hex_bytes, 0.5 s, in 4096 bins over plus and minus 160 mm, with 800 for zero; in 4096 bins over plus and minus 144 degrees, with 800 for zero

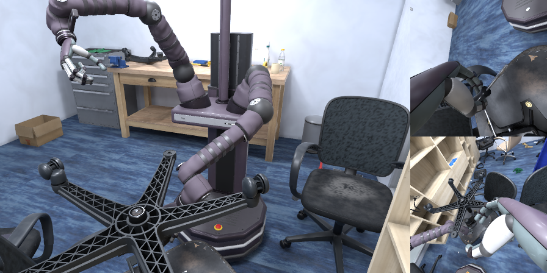R -376 178 928, 76 65 -2, -32 34 -89, 62, tips 15 3 139, 24 81 140, 6 80 141, -9 32 70, -22 32 62. L -133 749 757, -26 89 -37, 58 -16 -80, 14, tips 14 -25 139, 23 -52 141, 6 -56 141, -9 -37 58, -23 -36 52. Camera 1370, 0 41 91, 100 0 0

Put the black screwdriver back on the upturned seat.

6298EE9B9800800800731800800800800800800800800800800800800800800800931797A6A800800800FFE800800800800800800800800800800800800800800800
